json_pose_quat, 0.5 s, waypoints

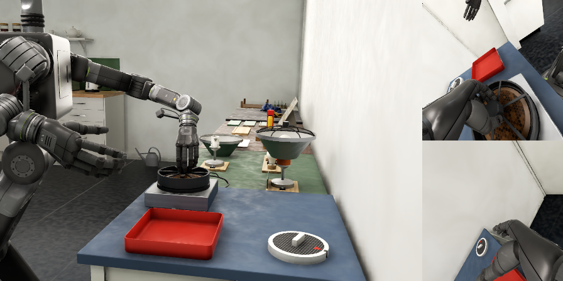R 243 -456 297, 89 43 -18, 35 -87 -34, 96, tips 15 -12 123, 21 106 124, 4 106 125, -13 107 122, -28 104 102. L 434 35 117, 0 0 -100, 16 99 0, 34, tips 17 -23 124, 21 -70 126, 4 -73 125, -13 -62 121, -28 -67 109. Base. Camera 316 -1291 461, 16 97 -19, 99 -16 2
{"right": {"position": [0.243, -0.456, 0.297], "rotation": [0.251, -0.767, -0.037, -0.589], "gripper": 0.096, "thumb": [0.015, -0.012, 0.123], "index": [0.021, 0.106, 0.124], "middle": [0.004, 0.106, 0.125], "ring": [-0.013, 0.107, 0.122], "little": [-0.028, 0.104, 0.102]}, "left": {"position": [0.434, 0.035, 0.117], "rotation": [0.001, -0.078, -0.997, -0.001], "gripper": 0.034, "thumb": [0.017, -0.023, 0.124], "index": [0.021, -0.070, 0.126], "middle": [0.004, -0.073, 0.125], "ring": [-0.013, -0.062, 0.121], "little": [-0.028, -0.067, 0.109]}, "base": [0.000, 0.000, 0.000]}

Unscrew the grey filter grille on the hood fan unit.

{"right": {"position": [0.244, -0.457, 0.296]}, "left": {"position": [0.436, 0.036, 0.117], "rotation": [0.001, -0.268, -0.963, -0.001], "gripper": 0.049, "thumb": [0.016, -0.013, 0.124], "index": [0.021, -0.080, 0.126], "middle": [0.004, -0.082, 0.125], "ring": [-0.013, -0.076, 0.121], "little": [-0.028, -0.080, 0.109]}}
